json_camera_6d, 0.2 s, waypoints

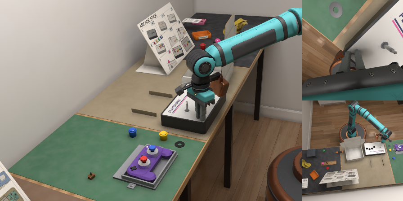R 191 61 1395, 8 87 49, -51 -39 77, 14. Base. Camera 1680, -8 -87 -49
{"arm": {"position": [0.191, 0.061, 1.395], "rotation": [-0.858, 0.311, -0.409, -0.508, -0.392, 0.767], "gripper": 0.014}, "base": [0.000, 0.000, 0.000]}

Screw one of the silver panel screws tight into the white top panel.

{"arm": {"position": [0.191, 0.062, 1.396], "rotation": [-0.827, 0.334, -0.453, -0.557, -0.373, 0.742], "gripper": 0.023}, "base": [0.000, 0.000, 0.000]}
